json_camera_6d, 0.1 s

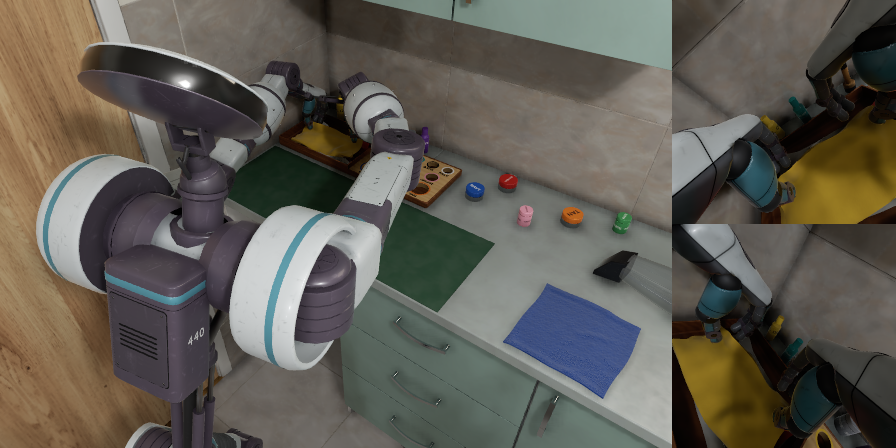R 64 -303 1762, 3 74 67, 19 -67 72, 27, tips 21 35 153, 30 81 155, 6 82 154. L -75 -355 1829, 0 71 71, -61 56 -56, 25, tips 22 -35 153, 30 -81 154, 6 -81 155. Base. Camera 1004, -5 -75 -66
{"right": {"position": [0.064, -0.303, 1.762], "rotation": [-0.982, -0.102, 0.160, 0.186, -0.668, 0.720], "gripper": 0.027, "thumb": [0.021, 0.035, 0.153], "index": [0.030, 0.081, 0.155], "middle": [0.006, 0.082, 0.154]}, "left": {"position": [-0.075, -0.355, 1.829], "rotation": [0.795, 0.426, -0.432, -0.607, 0.562, -0.562], "gripper": 0.025, "thumb": [0.022, -0.035, 0.153], "index": [0.030, -0.081, 0.154], "middle": [0.006, -0.081, 0.155]}, "base": [0.000, 0.000, 0.000]}

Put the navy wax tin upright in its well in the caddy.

{"right": {"position": [0.064, -0.303, 1.762], "rotation": [-0.982, -0.102, 0.160, 0.186, -0.668, 0.720], "gripper": 0.030, "thumb": [0.021, 0.032, 0.153], "index": [0.030, 0.083, 0.155], "middle": [0.006, 0.084, 0.154]}, "left": {"position": [-0.074, -0.355, 1.829], "rotation": [0.795, 0.426, -0.432, -0.607, 0.562, -0.562], "gripper": 0.030, "thumb": [0.022, -0.033, 0.153], "index": [0.030, -0.083, 0.154], "middle": [0.006, -0.084, 0.155]}, "base": [0.000, 0.000, 0.000]}
